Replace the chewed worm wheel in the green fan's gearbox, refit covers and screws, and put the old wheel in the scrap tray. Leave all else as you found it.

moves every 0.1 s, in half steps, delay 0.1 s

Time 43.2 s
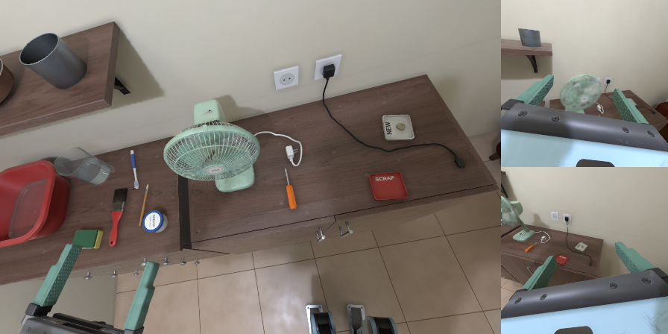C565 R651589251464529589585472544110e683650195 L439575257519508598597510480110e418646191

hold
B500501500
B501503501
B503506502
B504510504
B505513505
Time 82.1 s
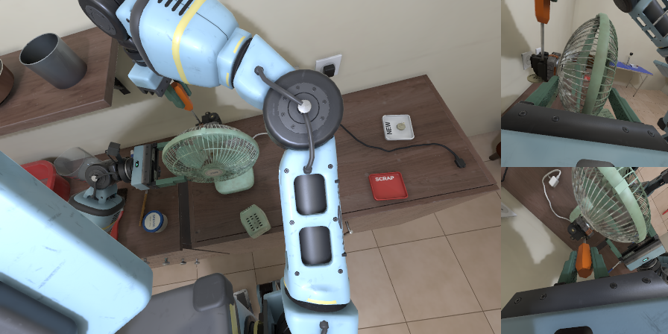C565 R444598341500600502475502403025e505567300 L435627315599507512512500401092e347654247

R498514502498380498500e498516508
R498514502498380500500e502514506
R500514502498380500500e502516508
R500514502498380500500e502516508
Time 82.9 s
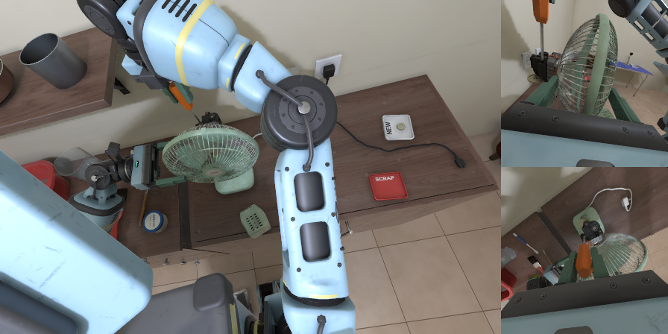C565 R444598341500600502600500497025e504571302 L435627315599507512512500401092e347654247

R500514502498430500500e504510504
R500514502498474500500
hold
hold
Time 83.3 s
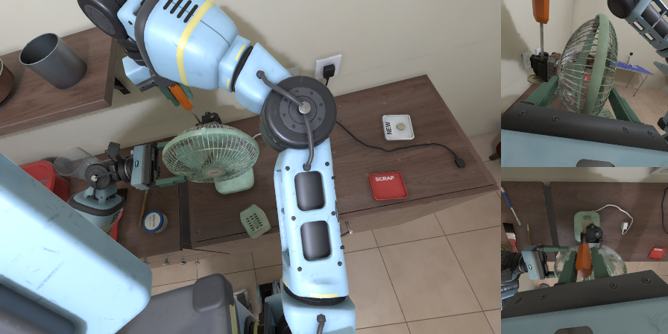C565 R444598341500600501593500538025e504572302 L435627315599507512512500401092e347654247

R498508502498522500500e500490496
R500502502498550500500e502472488
R500500502500578502500e506468486
R500500502502600502500
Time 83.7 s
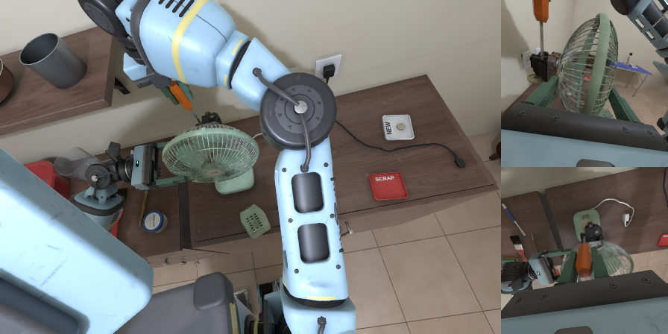C565 R444597342500600501599500513025e504569301 L435627315599507511511500401093e347655247

R500500502502610502500e500486496
R500500502500612500500
R500500502500614502500e502488494
R500502500502614502500
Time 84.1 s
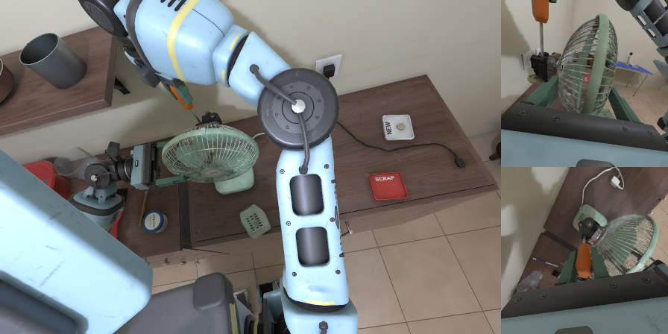C565 R444597342500600500576500435025e504565299 L435627316599507511511500401093e347654247

R500500500502612500500e502486492
R500502502500612500500
R500500502502612502500e502484492
R502502500502612502500
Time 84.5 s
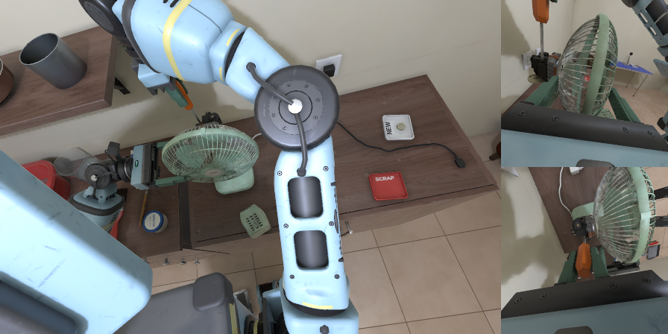C565 R444597342500600500501500400025e504562298 L435627316599507512512500401092e347654247

R500500500502612502500e500484492
R500500500500612500500
R500500500500612500500e496484490
R500500500502612500500
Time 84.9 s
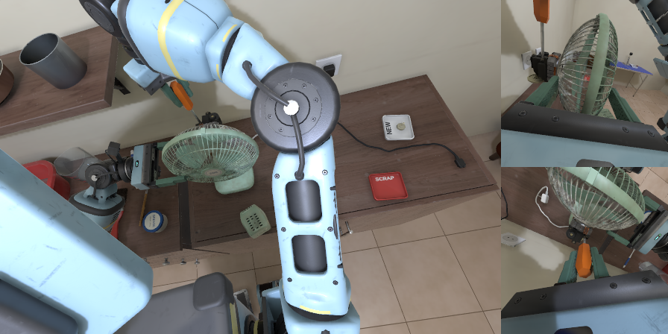C565 R444597341500600500426500433025e504559296 L435627316599507512512500401092e347654247

R500500500502608500500
R500500500500604502500
R500502502500606502500
R500502502500610500500e494484488
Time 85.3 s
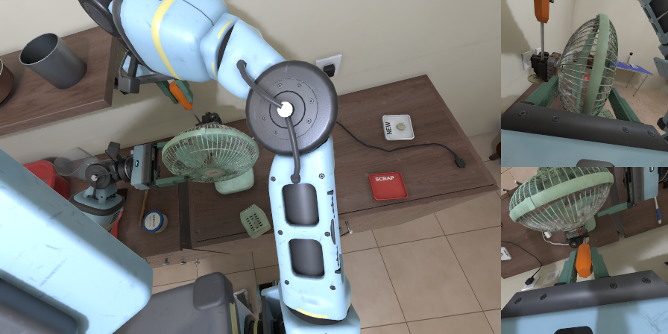C565 R444597341500600501400500509025e504557295 L435627316599507512512500401092e347654247

R500500500502612500500
R500500500502612500500
R500500500502612502500e494484490
R500500502500608502500e490480484
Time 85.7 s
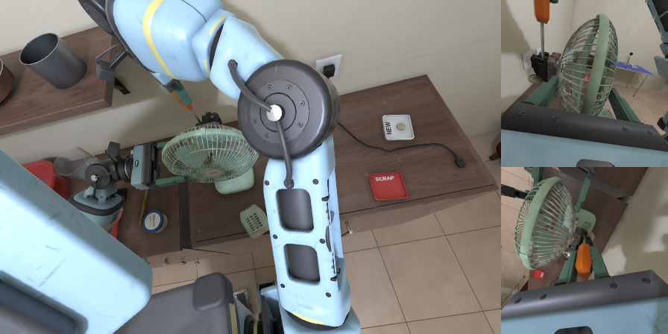C565 R444597341500600501450499586025e502553292 L435627316599507512512500401093e347654247

R500506500500554500500
R500512500500486498500e500498498
R500514500500432498500e506508506
R502514500498400498500e510518514
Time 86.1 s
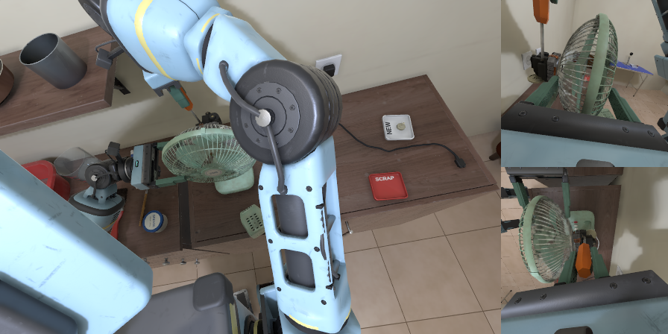C565 R444598341500600501460499592025e502551290 L435627316599507512512501401092e347654247

R502514502498388498500e510522516
R502514502498384498500e510522516
R502514502498384498500e510522516
R502514502498382498500e508522516
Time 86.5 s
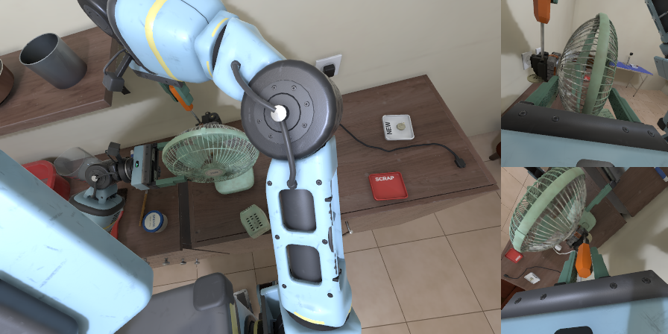C565 R444598341499600502405499533025e503554293 L435627315599507512512500401092e347655247

R502514502498382498500e506524518
R502514502498384498500e504524518
R500514504498384498500e504522514
R500514504498382498500e502520512
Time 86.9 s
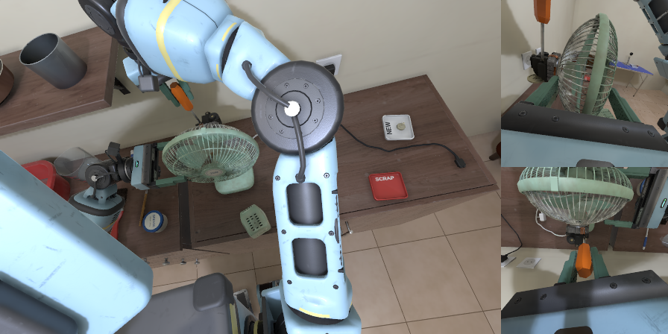C565 R444598341499600502414500450025e505558295 L435627315599507512512500401092e347654247

R500514504498382498500e502520512
R500514504498384498500e504522512
R500514504498384498500e502520512
R500514502498382498500e504520510
